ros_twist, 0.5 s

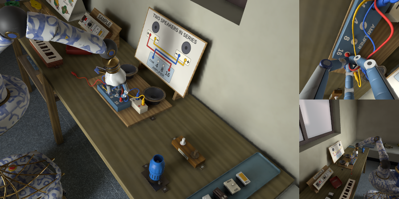R 433 -395 80, 21 -9 -97, 91 -34 22, 0, tips 0 -6 144, 6 2 145, -9 6 147. Base. Camera -258 -992 850, 64 41 -65, 59 -80 8

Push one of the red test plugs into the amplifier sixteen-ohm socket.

twist: {linear: {x: 0.000, y: 0.000, z: 0.000}, angular: {x: 0.00, y: 0.00, z: 0.00}}
gripper: {position: 0.029}
thumb: {thumb_x: 0.000, thumb_y: -0.056, thumb_z: 0.023}
index: {index_x: 0.073, index_y: 0.043, index_z: 0.037}
middle: {middle_x: -0.067, middle_y: 0.038, middle_z: 0.037}
cmd_vel: {linear: {x: 0.000, y: 0.000}, angular: {z: 0.000}}
